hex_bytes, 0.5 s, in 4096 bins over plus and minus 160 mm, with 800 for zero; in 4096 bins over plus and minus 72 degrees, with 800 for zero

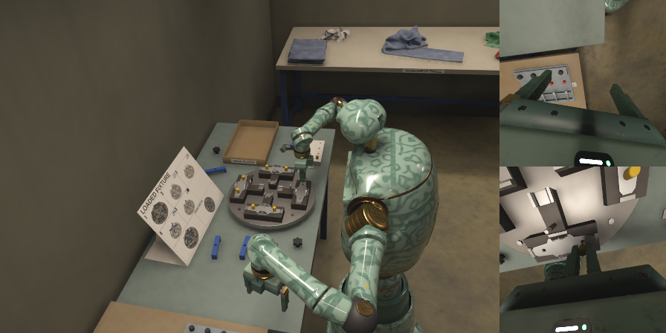R 122 1192 1454, 0 100 0, 25 0 97, 13. L -48 1081 774, 0 100 0, 83 0 -56, 110. Base. Camera 2126, -6 61 79, 100 9 0

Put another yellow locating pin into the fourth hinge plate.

7FD804934800800800FFF800800800800800800000800800800
